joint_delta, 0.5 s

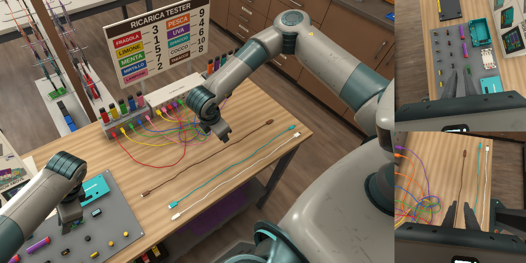R joints 93 13 -107 111 -90 97 9, 486 -79 111, 0 -39 -92, -100 2 0, 23. L joints 98 68 -114 119 -111 91 -38, 492 496 108, 1 38 -92, 100 -2 1, 19. Torso joints 800. Base. Camera 89 318 876, 49 -35 -80, -57 -82 1

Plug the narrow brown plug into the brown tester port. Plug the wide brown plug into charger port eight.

R500505499503498498498500 L500494500502500506506500 B501431499
